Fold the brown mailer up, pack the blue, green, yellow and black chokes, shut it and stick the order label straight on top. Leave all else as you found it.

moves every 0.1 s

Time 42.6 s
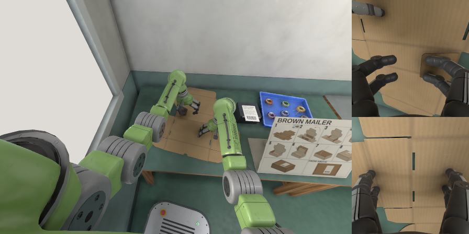C553 R550682352500600500404500526126t519426647i518574646m482574647r482426647e549625275 L518673390533594491409534525047t518532632i518469630m482469630r482532631e475612322

Rt499509502 L483466505t500499499r500499499
L478469506r500499499
L474471506
L471482493
Rt499509503 L469495476500500502500
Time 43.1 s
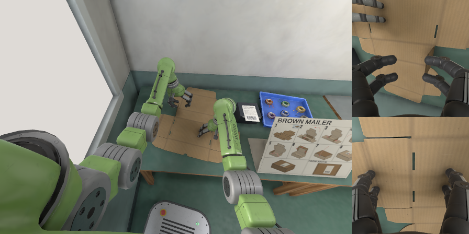C553 R550683352500600501404500526126t519426646i518575646m482574646r482426647e549625275 L505660389533594492409534525046t518531631i518469630m482469630r482531631e469612321

L468503466500500503500
L469504465500500503500
Ri500491504 L472509467500501504500
Rm500496502 L476516469500501505500
L478520470500500506500
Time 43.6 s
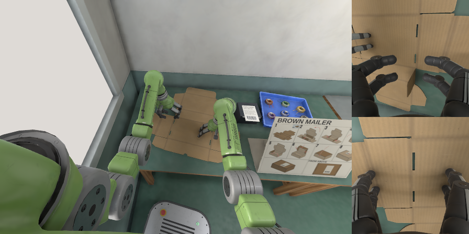C553 R550683352500600501404500526126t518426646i518574647m482574646r482426647e549625275 L490665372526596494407527526046t518531631i518469630m482469630r482531631e462624304

Rt499509504i500491503 L478520470500500506500
L478519470501500507500
Rr500505502 L478519469501500507500
Rt499510503m500497502 L478520469501500506500
L478520470501501506500
